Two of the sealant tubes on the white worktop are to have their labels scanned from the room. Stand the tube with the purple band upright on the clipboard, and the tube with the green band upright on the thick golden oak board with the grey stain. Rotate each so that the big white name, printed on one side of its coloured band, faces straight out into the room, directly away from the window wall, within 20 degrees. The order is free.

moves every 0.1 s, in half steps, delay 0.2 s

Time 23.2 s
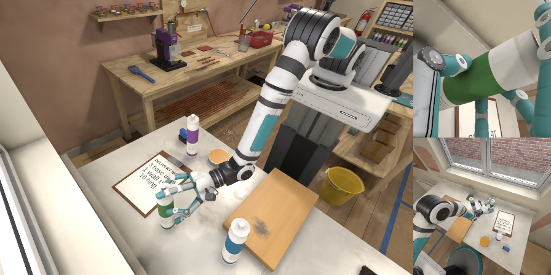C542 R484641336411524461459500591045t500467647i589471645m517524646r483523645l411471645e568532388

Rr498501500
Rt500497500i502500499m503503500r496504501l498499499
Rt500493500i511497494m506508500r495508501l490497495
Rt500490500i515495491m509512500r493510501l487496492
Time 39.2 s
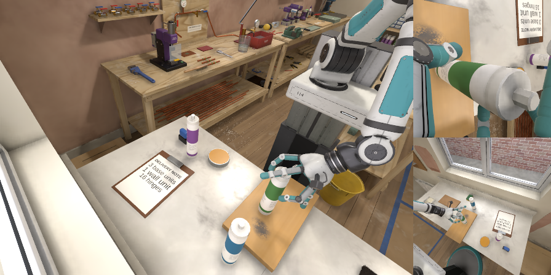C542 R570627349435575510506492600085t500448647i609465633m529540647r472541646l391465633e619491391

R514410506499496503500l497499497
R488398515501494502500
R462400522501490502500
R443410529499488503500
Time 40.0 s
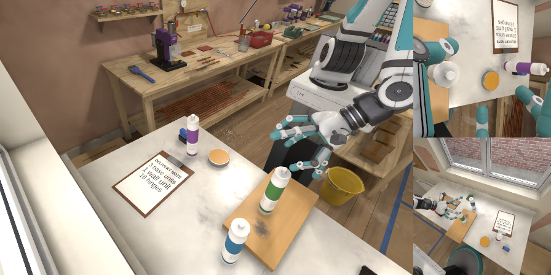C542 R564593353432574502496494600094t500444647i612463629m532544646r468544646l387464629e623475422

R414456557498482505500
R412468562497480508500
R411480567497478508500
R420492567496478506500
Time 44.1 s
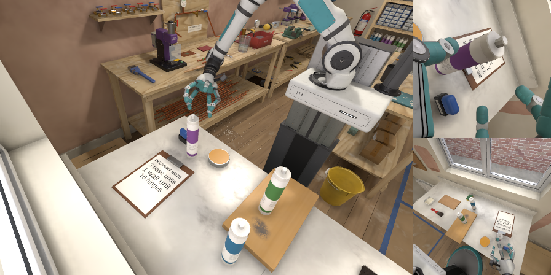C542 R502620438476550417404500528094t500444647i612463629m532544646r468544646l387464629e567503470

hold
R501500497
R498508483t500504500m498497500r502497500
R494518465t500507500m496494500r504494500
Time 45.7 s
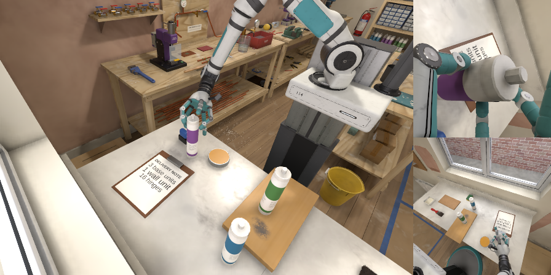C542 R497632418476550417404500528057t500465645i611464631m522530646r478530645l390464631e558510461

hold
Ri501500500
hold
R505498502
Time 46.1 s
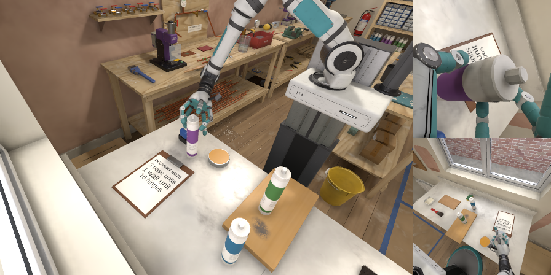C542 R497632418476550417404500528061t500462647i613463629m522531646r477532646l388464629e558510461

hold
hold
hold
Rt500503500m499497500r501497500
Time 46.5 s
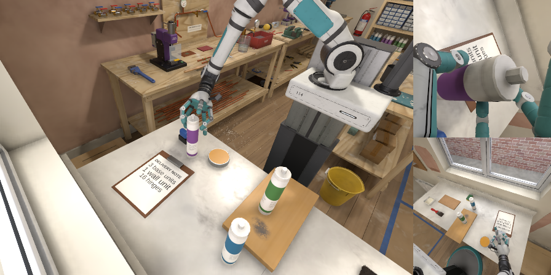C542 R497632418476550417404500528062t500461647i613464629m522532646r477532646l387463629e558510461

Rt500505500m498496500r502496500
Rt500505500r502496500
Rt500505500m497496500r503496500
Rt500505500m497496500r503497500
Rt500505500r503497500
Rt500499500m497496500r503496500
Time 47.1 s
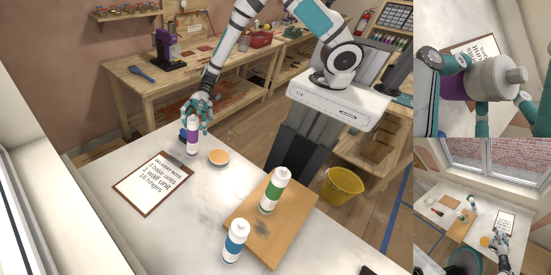C542 R497632418476550417404500528053t500466647i613464629m521528646r479528646l387463629e558510461

Rt500505498m498497499r502497499
Rt500515493i498501502m493490495r507491495l504502504
Rt500524488i495502505m489484491r511485491l506502505
R502490499t500525487i492502507m488482490r512483490l506502505
R503480501i492502506r512482490l506502505
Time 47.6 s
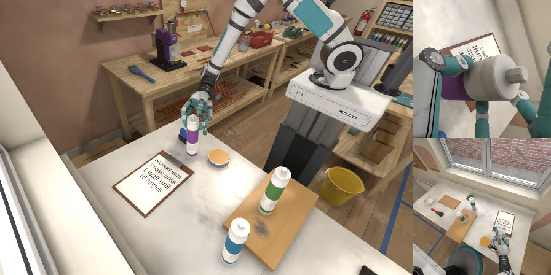C542 R497632418476550417404500528046t500469646i612464630m518525647r482525646l388463630e558510461

R502468499500504500500i493502505m490481490l506502505
R500462496500514500500i495502504m492480490r509483491l506502504
R497458490501524502500i494502504l506502504
R495460485501532502500i494502504m493480490l506502504
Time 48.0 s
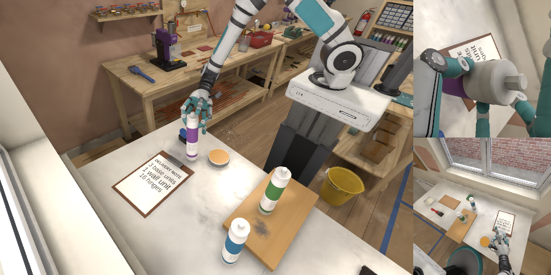C542 R497629418476550417404500528043t500471646i604466637m515526646r484524645l394466635e560507460

R494464483500536500500i497501502l507502504
R491470482502538499500i497501502m493479490l507502504
R490474480502538499500l507502504
R490474480500538500500m494479490r508483492l506502503
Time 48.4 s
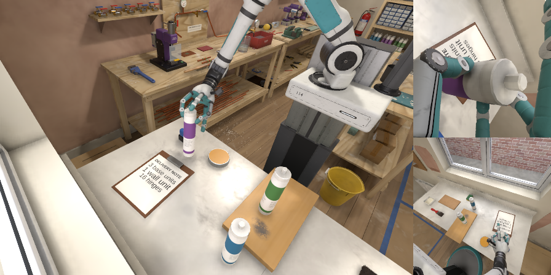C542 R495621416457551425413500550042t500471646i597469641m515525646r484524645l403468641e567498455

R490476480500538500500
R489478479500538500500
R488480477500538500500
R487480475500538500500
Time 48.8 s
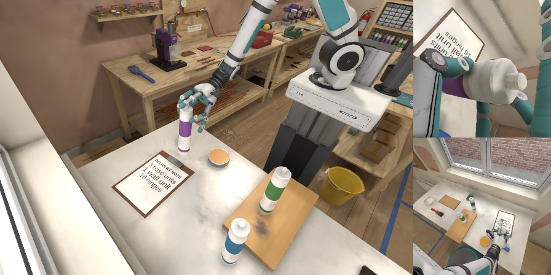C542 R491616412438552441431500573042t500471646i595469643m516525646r484524645l410471645e574491447

R485482474500538500500m494478490r507482492
R485484474499538498500
R484486472499538498500
R484490472500536500500
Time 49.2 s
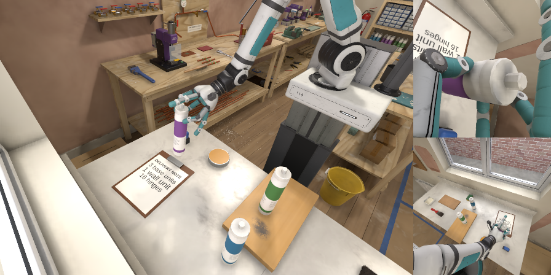C542 R488613407426553459451500587042t500471646i595469643m516525646r484524645l411471645e579488437

R482494473500536500500m495478490r506482492
R481496471500536500500
R480498470500538500500
R478504471499538498500
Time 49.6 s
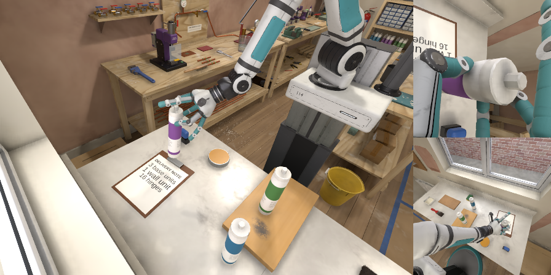C542 R483611401417554484481500598042t500471646i595469643m516525646r484524646l411471645e581488428

R478506469499538498500m496478490r505482492
R476508470499538498500
R476512470499538498500
R476516470500538500500
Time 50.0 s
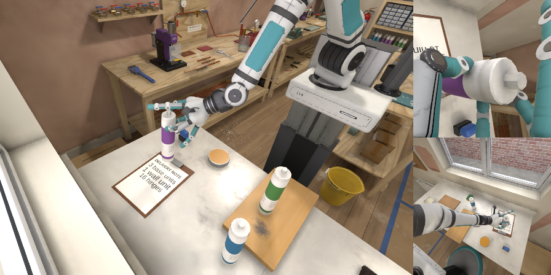C542 R478612394417555507508500600042t500470646i595469643m517524646r484524646l411471645e579493417

R476520470500538500500m496478490r503482492
R473524469497538499500
R474526471497538499500
R476526474500534500500
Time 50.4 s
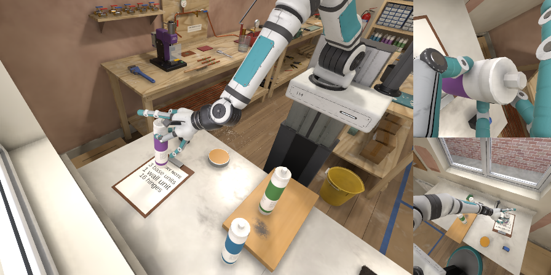C542 R473616388421555528533499594042t500470646i595469643m517524646r484524646l411471645e574503406

R479526477500528500500
R484524486498522501500
R489522492498516501500
R493518495498510501500
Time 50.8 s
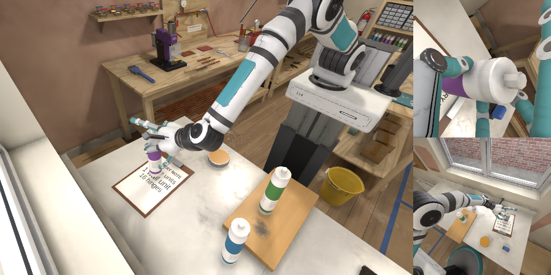C542 R467623381434556549559499581042t500470646i595469643m517524646r484523645l411471645e568518397

R498512496500506500500m497478490r502482492
R500504500
hold
hold
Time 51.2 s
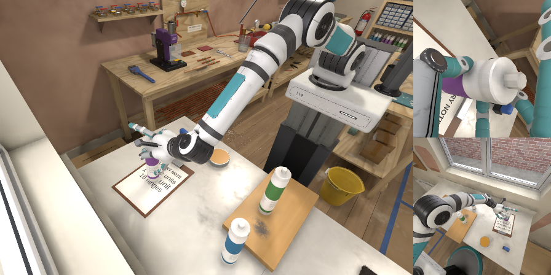C542 R465628380438557554566500575042t500470646i595469643m517524646r484523645l411471645e565526394

hold
hold
R501496502m498478490r501483493
R499496503
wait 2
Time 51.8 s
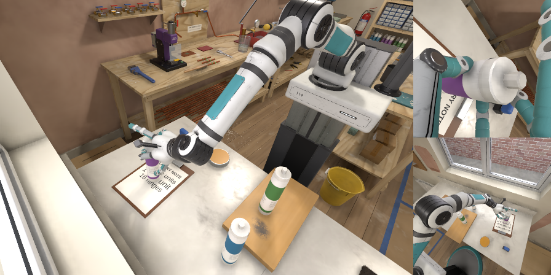C542 R465628380439557555566500575042t500470646i595469643m517524646r484523645l411471645e565527394

hold
R501498502499500498500
R501502502497500495500
R502506504495500494500
R502506504496500496500m499478490r500483493
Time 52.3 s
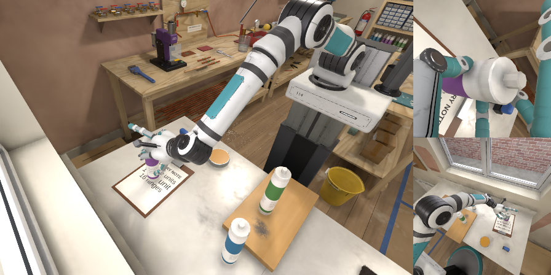C542 R464629380439558555566499575042t500470646i595469643m517524646r484523645l411471645e564527394

R501504502
hold
hold
hold
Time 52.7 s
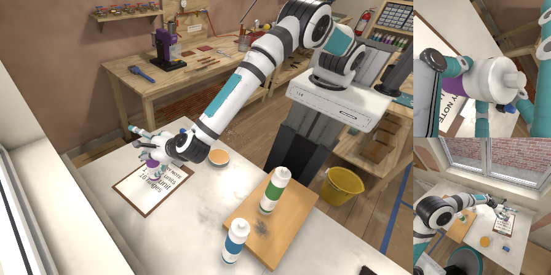C542 R464630380441561553566499575042t500470646i595469643m518523646r484522645l411471645e564527395

R502500504t500516493m496489495r500490497
R503498501t500503499m500498499r500498499
R503498501t500499500m501500500r500501500
Rm501500500r499501500
Rt500500499m501500500r499501500
Rt500500499m501500500r499501500
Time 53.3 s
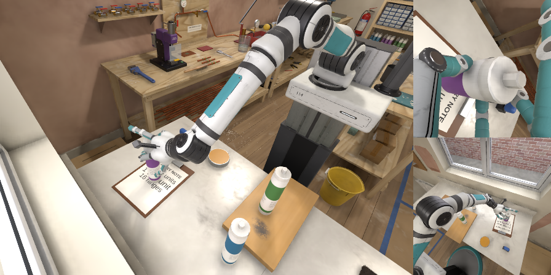C542 R464630380441561553566499575044t500468647i595469643m518524646r483523645l411471645e564527395

Rt500497500m503503500r497503500
Rt500492500i508497495m505507500r495507501l489497494
R503496501t500489500i509497493m507511500r493510501l487496492
R504496500t500489500i509497493m508511500r492511501l487496492
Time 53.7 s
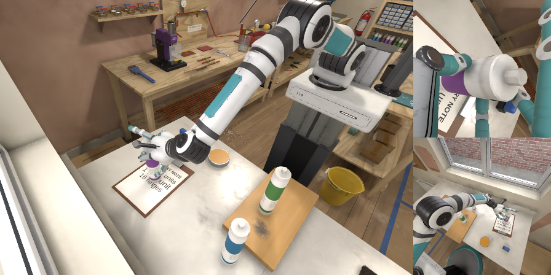C542 R464631380441561553566499575050t500465646i595469643m520527646r481525645l411471645e564527395

R506494499t500489500i509497493m507510500r492511500l488496492
R511488495t500489500i509497492m506509500r492511500l491497494
R521478485t500489500i507498494m506509500r492510500l492497494
R532466475t500489500m507509500r493510500l495498495
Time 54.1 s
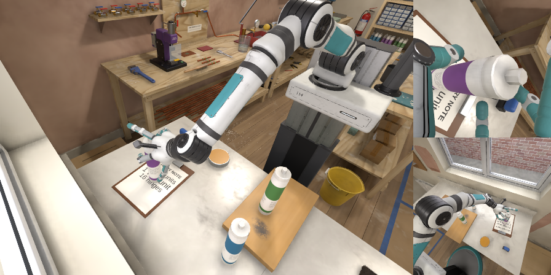C542 R465630379441561553566499575076t500453646i605466635m528538646r474536646l396466636e564527395

R544456467t500491500m506508500r494509500l497499497
R552448465r496506500
R557444467l496499496
R560444472l496499496
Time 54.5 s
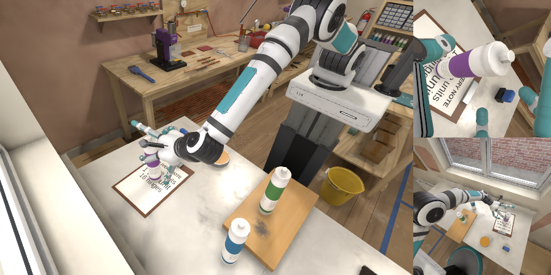C542 R473622373441561553566499575106t500439647i609465632m536549646r464549646l390464632e569521393

R557448480i504499496
R552452487
R538462492i503499497
R528474497
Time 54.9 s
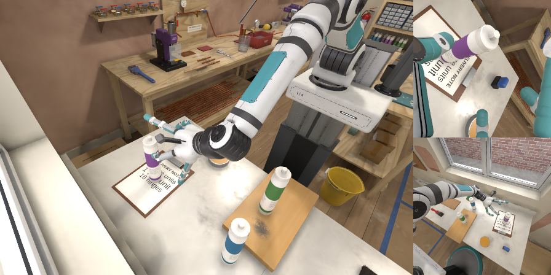C542 R485611367441561553566499575109t500437647i610465632m537550646r463551646l389464631e578511392

R513488500
R504494503
hold
hold
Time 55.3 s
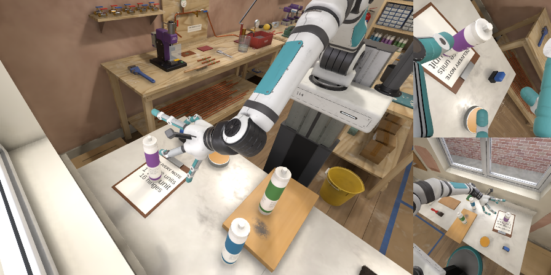C542 R491606365441561553566499575109t500437647i610465632m537550646r463551646l389464631e582506393

hold
hold
hold
R500500504
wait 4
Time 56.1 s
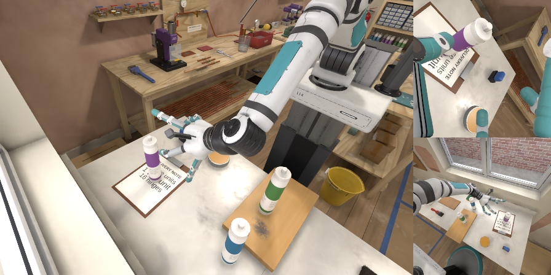C542 R490606366441561553566499575109t500437647i610465632m537550646r463551646l389464631e582506393

hold
hold
hold
hold
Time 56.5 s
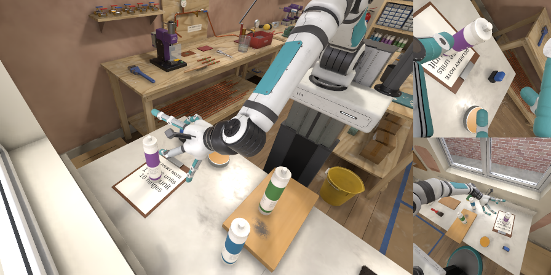C542 R490606366441561553566499575109t500437647i610465632m537550646r463551646l389464631e582506393

hold
hold
hold
hold
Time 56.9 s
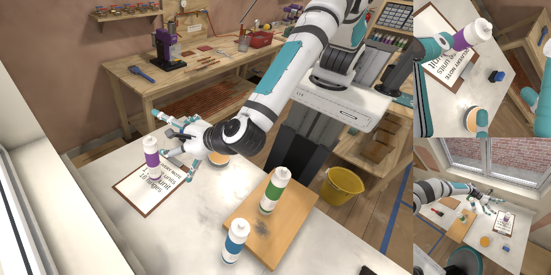C542 R490606366441561553566499575109t500437647i610465632m537550646r463551646l389464631e582506393

done
